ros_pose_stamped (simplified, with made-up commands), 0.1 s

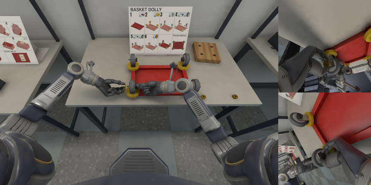R 475 7 87, -1 100 0, 50 0 -87, 21, tips 15 28 125, 24 64 125, 6 65 126, -10 40 66, -21 39 59. L 471 90 85, -1 -100 0, 17 0 98, 20, tips 15 -28 125, 24 -62 125, 7 -63 125, -10 -43 56, -22 -42 51. Base. Head 0 57. Camera 103 0 598, 54 0 -84, 0 -100 0
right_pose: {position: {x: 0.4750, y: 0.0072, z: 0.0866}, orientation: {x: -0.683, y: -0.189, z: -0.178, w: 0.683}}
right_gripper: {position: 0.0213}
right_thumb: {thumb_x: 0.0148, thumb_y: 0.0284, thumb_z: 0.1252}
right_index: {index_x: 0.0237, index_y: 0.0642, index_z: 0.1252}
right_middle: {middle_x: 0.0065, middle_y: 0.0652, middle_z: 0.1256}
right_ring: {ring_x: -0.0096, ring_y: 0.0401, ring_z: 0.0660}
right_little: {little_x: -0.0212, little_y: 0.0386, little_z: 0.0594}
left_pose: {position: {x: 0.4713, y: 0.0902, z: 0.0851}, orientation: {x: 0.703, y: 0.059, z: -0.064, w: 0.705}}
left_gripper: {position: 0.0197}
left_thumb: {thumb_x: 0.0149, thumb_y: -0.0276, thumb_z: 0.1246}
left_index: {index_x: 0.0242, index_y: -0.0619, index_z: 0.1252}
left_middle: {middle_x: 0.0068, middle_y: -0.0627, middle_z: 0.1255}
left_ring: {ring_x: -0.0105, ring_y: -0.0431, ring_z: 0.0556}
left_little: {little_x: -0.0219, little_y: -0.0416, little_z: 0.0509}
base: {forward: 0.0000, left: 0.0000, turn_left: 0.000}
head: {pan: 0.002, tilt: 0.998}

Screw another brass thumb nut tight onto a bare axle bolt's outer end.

right_pose: {position: {x: 0.4749, y: 0.0079, z: 0.0866}, orientation: {x: -0.683, y: -0.189, z: -0.178, w: 0.683}}
right_gripper: {position: 0.0198}
right_thumb: {thumb_x: 0.0148, thumb_y: 0.0278, thumb_z: 0.1238}
right_index: {index_x: 0.0237, index_y: 0.0597, index_z: 0.1252}
right_middle: {middle_x: 0.0065, middle_y: 0.0652, middle_z: 0.1246}
right_ring: {ring_x: -0.0097, ring_y: 0.0401, ring_z: 0.0658}
right_little: {little_x: -0.0210, little_y: 0.0387, little_z: 0.0589}
left_pose: {position: {x: 0.4714, y: 0.0903, z: 0.0851}, orientation: {x: 0.703, y: 0.059, z: -0.064, w: 0.706}}
left_gripper: {position: 0.0048}
left_thumb: {thumb_x: 0.0160, thumb_y: -0.0410, thumb_z: 0.1208}
left_index: {index_x: 0.0232, index_y: -0.0566, index_z: 0.1230}
left_middle: {middle_x: 0.0063, middle_y: -0.0547, middle_z: 0.1225}
left_ring: {ring_x: -0.0107, ring_y: -0.0435, ring_z: 0.0552}
left_little: {little_x: -0.0213, little_y: -0.0409, little_z: 0.0511}
